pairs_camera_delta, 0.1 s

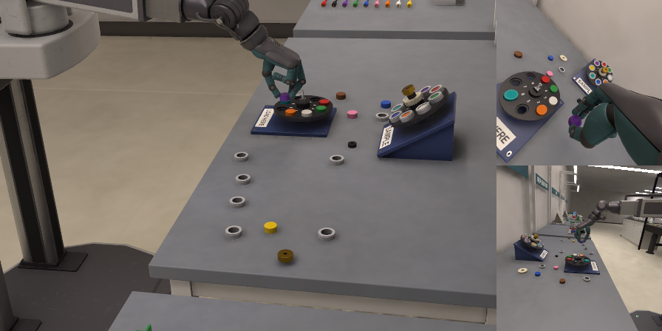R 82 -168 1880, 5 89 44, 100 -2 -8, 18, tips 15 31 122, 24 63 123, 7 65 123, -8 30 71, -17 31 63. Base. Camera 831, -7 -89 -45

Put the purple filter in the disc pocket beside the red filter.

position x=+31 y=-28 z=+50 rotation rx=+0.2 ry=-3.5 rz=-2.0 grip=-15 thumb thumb_x=+0 thumb_y=+5 thumb_z=-1 index index_x=+0 index_y=-2 index_z=+0 middle middle_x=+0 middle_y=-3 middle_z=-1 ring ring_x=+0 ring_y=+0 ring_z=-1 little little_x=+1 little_y=+0 little_z=+1 | base forward=+0 left=+0 turn_left=+0.0
